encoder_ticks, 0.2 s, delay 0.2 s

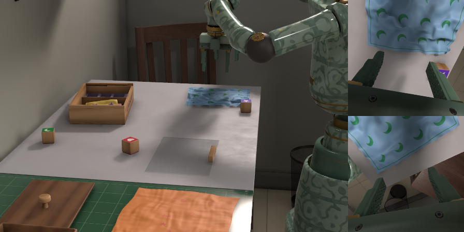R joints 100 42 -96 114 119 -102 37, 450 -166 130, -1 0 -100, 92 -39 -1, 70. L joints 78 11 -65 89 118 -137 23, 501 22 134, 1 -1 -100, -99 16 -1, 70. Torso joints 272. Base. Camera 603 2002 650, 2 -94 -33, -100 -2 0
3188,2530,957,3349,3406,889,2465,70,2933,2171,1305,3062,3392,485,2305,70,272,0,0,2048

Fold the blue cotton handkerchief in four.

3171,2519,983,3301,3409,862,2291,70,2933,2170,1305,3058,3394,484,2303,70,272,0,0,2048
